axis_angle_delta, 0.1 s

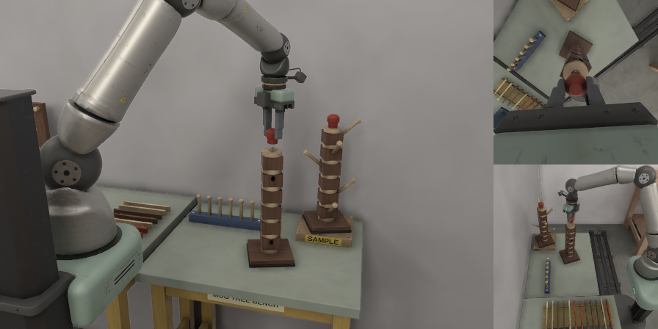R 482 -306 1095, 0 0 -100, -62 -78 0, 35. Base. Camera -635 -524 1391, 92 24 -32, 25 -97 1

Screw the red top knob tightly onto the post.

rotation: 0.00 0.00 1.00 3.5; gripper: 2.5
base: 0.0 0.0 0.0
